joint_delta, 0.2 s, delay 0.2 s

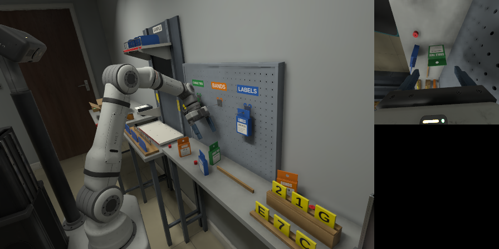R joints -33 23 93 -30 74 113, 554 190 151, 17 -47 -87, 93 37 -1, 90. Torso joints 330. Base. Camera 170 -624 543, 32 88 -35, 92 -38 -13

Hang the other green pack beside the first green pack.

R521531548481427531494 B500500500
